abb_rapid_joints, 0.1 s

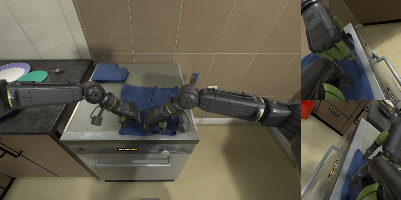R joints 74 37 -87 108 87 -52 -18, 402 -17 31, 0 -1 -100, 7 100 -1, 14, tips 15 27 124, 15 67 125, 6 44 74, -10 40 66, -22 39 59. L joints 95 43 -113 106 109 -37 -34, 427 83 32, -1 0 -100, -12 99 0, 13, tips 15 -27 124, 15 -67 125, 6 -43 74, -10 -41 66, -21 -39 60. Torso joints 409. Base. Head 0 46. Camera 104 1 529, 69 0 -72, 0 -100 0
T_ROB_R: MoveAbsJ [74.2,36.7,-87.2,108.2,86.7,-52.3,-18.4], vmax, fine, tool0;
T_ROB_R: g_MoveTo 13.5;
T_ROB_R: Set_thumb [15.0,26.9,124.4];
T_ROB_R: Set_index [15.2,66.7,125.5];
T_ROB_R: Set_middle [6.3,44.0,74.0];
T_ROB_R: Set_ring [-10.0,40.0,65.9];
T_ROB_R: Set_little [-21.6,39.3,59.1];
T_ROB_L: MoveAbsJ [94.8,43.2,-113.1,106.0,109.1,-36.9,-34.0], vmax, fine, tool0;
T_ROB_L: g_MoveTo 13.3;
T_ROB_L: Set_thumb [14.8,-26.9,124.0];
T_ROB_L: Set_index [15.2,-66.7,125.1];
T_ROB_L: Set_middle [6.2,-43.5,74.3];
T_ROB_L: Set_ring [-9.9,-40.6,66.1];
T_ROB_L: Set_little [-21.3,-39.2,59.7];
Set_torso [409.0];
Set_base [0.0,0.0,0.0];
Set_head [0.0,45.9];

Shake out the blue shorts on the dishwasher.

T_ROB_R: MoveAbsJ [74.0,35.4,-87.3,107.2,87.0,-52.5,-19.3], vmax, fine, tool0;
T_ROB_R: g_MoveTo 13.4;
T_ROB_R: Set_thumb [15.1,26.8,124.4];
T_ROB_R: Set_index [15.0,67.1,125.5];
T_ROB_R: Set_middle [6.3,43.9,74.1];
T_ROB_R: Set_ring [-10.2,40.3,64.9];
T_ROB_R: Set_little [-21.4,39.1,59.3];
T_ROB_L: MoveAbsJ [94.2,43.1,-112.6,105.4,109.8,-37.4,-35.4], vmax, fine, tool0;
T_ROB_L: g_MoveTo 13.1;
T_ROB_L: Set_thumb [15.0,-26.9,124.0];
T_ROB_L: Set_index [15.0,-67.1,125.1];
T_ROB_L: Set_middle [6.1,-43.3,74.2];
T_ROB_L: Set_ring [-9.9,-40.7,66.3];
T_ROB_L: Set_little [-21.2,-39.4,59.8];
Set_base [-0.2,0.0,0.0];
